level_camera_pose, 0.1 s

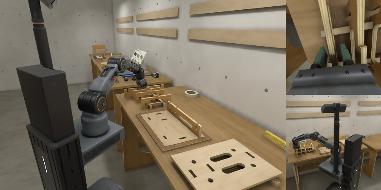R 16 496 1429, 34 93 13, 35 0 -94, 40. Base. Camera 563, 0 36 93, 100 0 0
R504624607534593513535500406040 B500500500

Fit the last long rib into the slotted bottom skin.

R504624607534593513535500406002
